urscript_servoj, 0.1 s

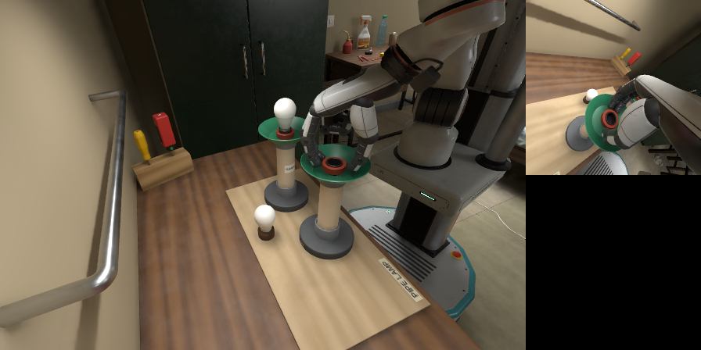R joints -21 -3 109 -65 89 69, 529 40 249, -2 -1 -100, 43 -90 0, 51, tips 21 31 177, 34 103 178, 9 102 178, -14 57 93, -30 55 84. Torso joints 404. Base. Camera 889 346 555, -42 -69 -59, -83 55 -6
servoj([-0.3649, -0.0536, 1.9100, -1.1268, 1.5618, 1.2065])
rq_move(160)
set_thumb([0.021, 0.031, 0.177])
set_index([0.034, 0.103, 0.178])
set_middle([0.009, 0.102, 0.178])
set_ring([-0.014, 0.057, 0.093])
set_little([-0.030, 0.055, 0.084])
set_torso([0.404])
set_base([0.000, 0.000, 0.0000])

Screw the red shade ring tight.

servoj([-0.3042, -0.2107, 2.0659, -0.9741, 1.1883, 0.9569])
rq_move(161)
set_thumb([0.022, 0.031, 0.177])
set_index([0.034, 0.102, 0.178])
set_ring([-0.014, 0.057, 0.094])
set_little([-0.029, 0.056, 0.084])
set_base([0.000, 0.000, 0.0002])
